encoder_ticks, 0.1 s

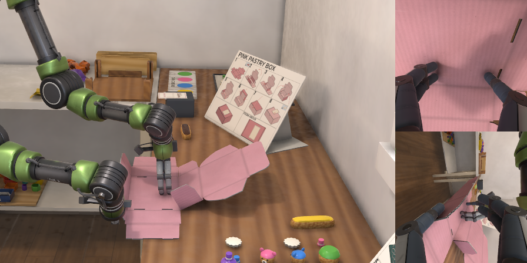R joints 19 -6 96 30 -100 -107, 401 -145 926, 0 95 -32, 0 32 95, 60, tips 0 -39 146, 12 38 147, -12 38 147. L joints -29 18 73 -37 -106 -65, 528 44 880, 8 -2 -100, 0 100 -1, 84, tips 0 51 146, 12 -50 147, -12 -49 147. Torso joints 737. Base. Camera 555 -1640 1690, 4 93 -36, 100 -3 3
2268,1983,3135,2389,910,832,60,0,-39,146,12,38,147,-12,38,147,1712,2254,2877,1627,846,1313,84,0,51,146,12,-50,147,-12,-49,147,737,0,0,2048

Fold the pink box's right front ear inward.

2195,2064,3101,2344,886,850,61,0,-40,146,12,38,147,-12,38,147,1711,2253,2852,1632,861,1332,85,0,49,146,12,-54,148,-12,-50,147,736,0,0,2048
